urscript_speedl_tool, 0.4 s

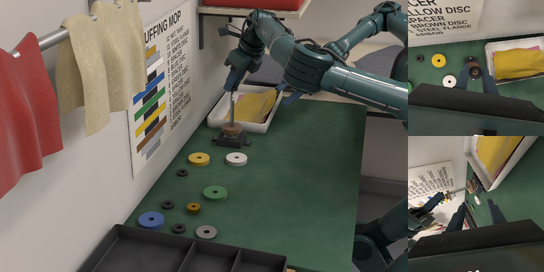R 230 587 1451, -76 46 -45, 40 89 24, 50. L 72 520 1369, -34 90 27, 61 0 79, 29. Base. Camera 700, -1 44 90, 100 1 0

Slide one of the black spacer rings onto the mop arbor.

speedl(in_tool([0.000, 0.000, 0.000, 0.00, 0.00, 0.00]), a=5) # right
rq_move(138) # right
speedl(in_tool([-0.016, 0.000, 0.033, 0.00, 0.00, 0.00]), a=5) # left
rq_move(195) # left
set_base([0.000, 0.000, 0.000])
